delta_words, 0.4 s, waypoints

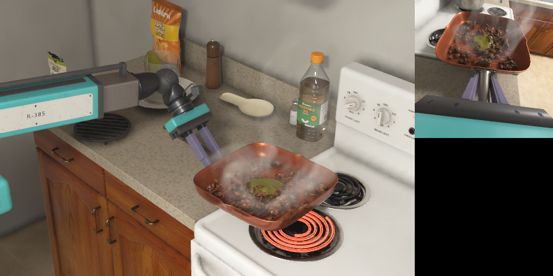R 25 988 1536, 52 69 -51, -70 0 -71, 31. Camera 1060, 0 51 86, 100 0 0

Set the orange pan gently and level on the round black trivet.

R left 133 up 7 away 95 tipnear 2 ccw 6 tipright 1 close 31
